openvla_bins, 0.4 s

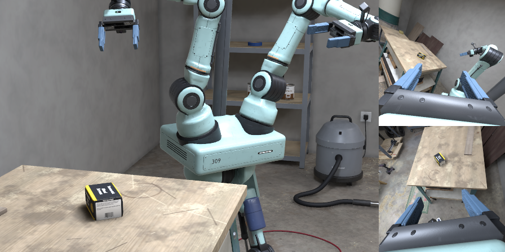R -218 -250 1712, 3 88 -47, -100 5 3, 94. L 407 -278 1722, -91 17 -38, -41 -52 75, 94. Camera 535, -1 -97 -25

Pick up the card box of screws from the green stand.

126 173 72 140 112 128 255 128 128 128 128 128 128 255
